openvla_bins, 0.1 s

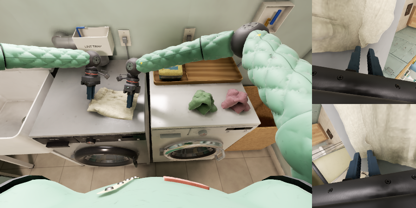R -146 7 811, -17 95 26, 18 -23 96, 15. L -373 -40 841, -16 95 26, -18 24 -96, 16. Base. Head 0 56. Camera 722, 0 -55 -83

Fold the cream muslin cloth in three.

130 122 128 128 128 128 36 129 123 128 128 128 128 38 128 128 128 128 128
